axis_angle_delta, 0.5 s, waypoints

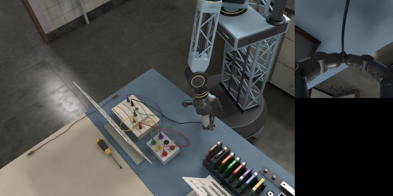R 429 485 86, -15 32 -94, -59 -79 -17, 4, tips 0 -16 158, 30 96 176, 0 12 161, -30 93 177. Base. Camera 817 1086 1157, -12 -63 -77, -93 34 -13

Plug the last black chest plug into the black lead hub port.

position: 4.5 -0.5 3.5; rotation: -0.05 -1.00 0.00 21.5; gripper: 0.0; thumb: 0.0 1.2 -0.8; index: 0.0 -0.2 0.0; middle: 0.0 -2.1 -1.4; ring: 0.0 0.2 0.0
base: 0.0 0.0 0.1
